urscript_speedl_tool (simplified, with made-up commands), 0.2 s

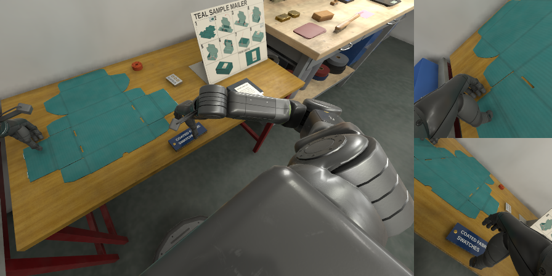R -54 494 369, 0 100 0, -64 0 77, 83, tips 15 -1 124, 21 96 126, 4 97 125, -12 96 122, -28 97 106. L -592 547 327, 9 99 -12, 56 -15 -82, 44, tips 15 -17 124, 21 -75 126, 4 -77 125, -12 -77 122, -27 -79 109. Base. Head -38 54. Camera 566, 3 84 55, 100 -4 0

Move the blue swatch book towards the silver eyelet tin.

right: speedl(in_tool([-0.001, 0.003, 0.114, -0.03, -0.03, 0.04]), a=5)
right: rq_move(53)
right: set_thumb([0.000, 0.005, 0.000])
right: set_index([0.000, -0.010, 0.000])
right: set_middle([0.000, -0.014, 0.000])
right: set_ring([0.000, 0.000, 0.000])
right: set_little([0.000, 0.000, 0.000])
left: speedl(in_tool([0.000, 0.000, 0.000, 0.00, 0.00, 0.00]), a=5)
left: rq_move(136)
left: set_thumb([0.000, 0.000, 0.000])
left: set_index([0.000, 0.000, 0.000])
left: set_middle([0.000, 0.000, 0.000])
left: set_ring([0.000, 0.000, 0.000])
left: set_little([0.000, 0.000, 0.000])
set_base([0.000, 0.000, 0.00])
set_head([0.00, 0.00])
